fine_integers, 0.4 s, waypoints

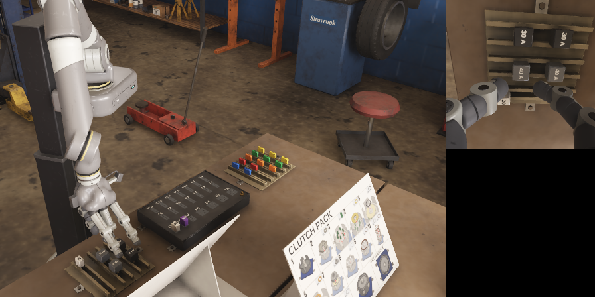R 306 -462 115, 5 -2 -100, 90 -44 6, 29, tips 0 -27 176, 30 125 157, 0 25 178, -30 125 157. Base. Camera 878 -1318 983, -21 83 -52, 97 26 2
30568,-46228,11507,26191,16417,512,2863,0,-2711,17594,3034,12491,15653,0,2483,17790,-3034,12492,15651,0,0,0

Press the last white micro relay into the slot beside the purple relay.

25617,-50928,8800,26212,16397,484,2835,0,-2699,17603,3034,12416,15689,0,2459,17785,-3034,12417,15688,3,-1,0
